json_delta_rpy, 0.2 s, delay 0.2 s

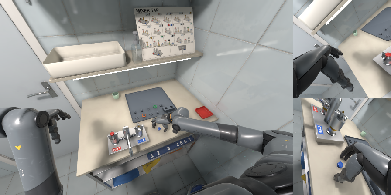R 495 -214 17, 2 3 -100, 66 75 4, 59, tips 16 6 123, 27 81 125, 6 81 125, -13 40 67. L 467 267 272, 0 0 -100, -100 0 0, 96, tips 17 13 122, 29 -106 123, 6 -107 125, -18 -107 121. Base. Camera 129 -22 682, 71 -19 -68, -26 -96 0

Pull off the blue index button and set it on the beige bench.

{"right": {"position": {"x": -0.2, "y": 0.0, "z": 2.6}, "grip": 0.54, "thumb": {"thumb_x": 0.3, "thumb_y": 1.0, "thumb_z": 0.0}}}
